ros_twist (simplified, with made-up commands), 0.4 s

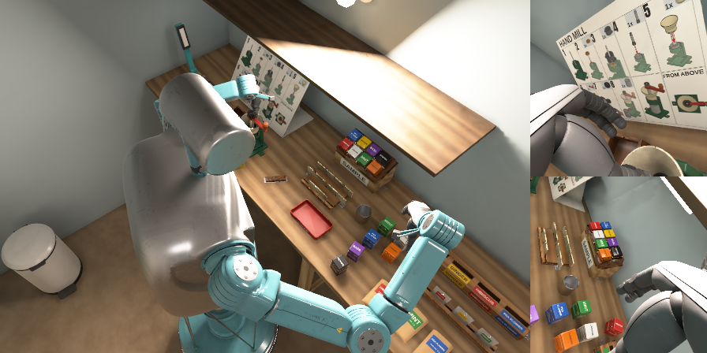R 538 -201 1135, 1 0 -100, 51 86 1, 96, tips 15 -11 123, 24 104 125, 6 105 126. L 342 533 1001, 0 0 -100, -37 -93 0, 58, tips 21 -10 125, 24 -83 126, 6 -83 125. Base. Camera 6 -540 2069, 20 56 -81, 94 -34 -1

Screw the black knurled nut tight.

right_twist: {linear: {x: 0.000, y: 0.000, z: 0.000}, angular: {x: 0.00, y: 0.00, z: 0.00}}
right_gripper: {position: 0.096}
right_thumb: {thumb_x: 0.000, thumb_y: 0.000, thumb_z: 0.000}
right_index: {index_x: 0.000, index_y: 0.000, index_z: 0.000}
right_middle: {middle_x: 0.000, middle_y: 0.000, middle_z: 0.000}
left_twist: {linear: {x: -0.043, y: -0.027, z: 0.000}, angular: {x: 0.00, y: 0.00, z: 0.00}}
left_gripper: {position: 0.058}
left_thumb: {thumb_x: -0.018, thumb_y: -0.012, thumb_z: 0.000}
left_index: {index_x: 0.000, index_y: 0.000, index_z: 0.000}
left_middle: {middle_x: 0.000, middle_y: 0.000, middle_z: 0.000}
cmd_vel: {linear: {x: 0.000, y: 0.000}, angular: {z: 0.000}}
